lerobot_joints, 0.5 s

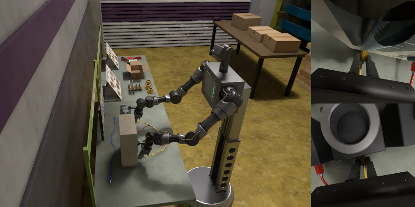R joints 38 2 -3 51 -9 -72 10, 697 -258 53, 29 0 -96, 0 -100 0, 17. L joints 43 12 -38 55 -38 -56 68, 693 192 54, 43 0 -90, 1 -100 0, 17. Torso joints 941. Base. Camera 825 1585 1429, -14 -83 -54, -99 16 2
{"right_j1.pos": 38.3, "right_j2.pos": 2.0, "right_j3.pos": -2.6, "right_j4.pos": 50.9, "right_j5.pos": -8.8, "right_j6.pos": -72.1, "right_j7.pos": 9.8, "right_grip.pos": 15, "left_j1.pos": 43.0, "left_j2.pos": 12.1, "left_j3.pos": -38.1, "left_j4.pos": 54.8, "left_j5.pos": -37.7, "left_j6.pos": -56.1, "left_j7.pos": 67.9, "left_grip.pos": 15, "t1.pos": 940.6, "forward.pos": 0.0, "left.pos": 0.0, "turn_left.pos": 0.0}

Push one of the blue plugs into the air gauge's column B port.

{"right_j1.pos": 38.3, "right_j2.pos": 2.0, "right_j3.pos": -2.6, "right_j4.pos": 51.0, "right_j5.pos": -8.8, "right_j6.pos": -72.2, "right_j7.pos": 9.8, "right_grip.pos": 33, "left_j1.pos": 42.8, "left_j2.pos": 12.2, "left_j3.pos": -38.0, "left_j4.pos": 55.2, "left_j5.pos": -37.8, "left_j6.pos": -56.3, "left_j7.pos": 68.0, "left_grip.pos": 33, "t1.pos": 940.6, "forward.pos": -0.1, "left.pos": 0.0, "turn_left.pos": 0.0}
